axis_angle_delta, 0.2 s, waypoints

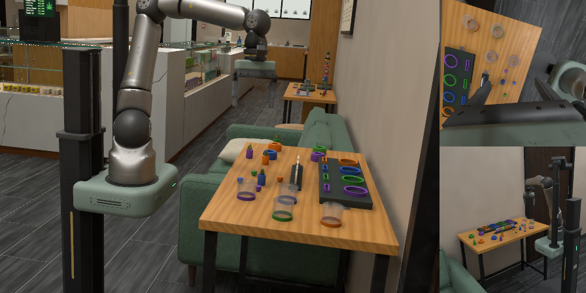R 402 14 279, 4 -10 -99, -93 -37 0, 95. Base. Camera 588 -1315 488, -20 95 -25, 97 22 6

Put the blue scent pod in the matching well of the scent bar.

position: 0.2 5.3 -1.0; rotation: -0.41 -0.19 0.89 6.8; gripper: 9.1
base: 0.0 0.0 0.0
